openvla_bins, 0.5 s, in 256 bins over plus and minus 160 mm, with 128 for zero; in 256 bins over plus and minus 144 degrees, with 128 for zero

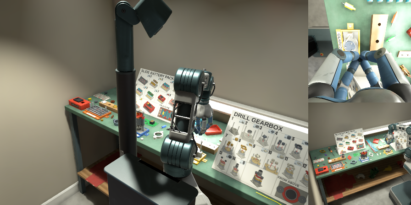R 233 144 1270, -2 91 42, 99 -3 11, 11, tips 0 -14 158, 15 0 158, 0 16 158, -15 0 158. Base. Camera 791, 1 -91 -41

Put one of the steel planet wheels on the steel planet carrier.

104 136 101 128 128 128 0 128 128 128 128 128 128 128 128 128 128 128 128 128 128 128
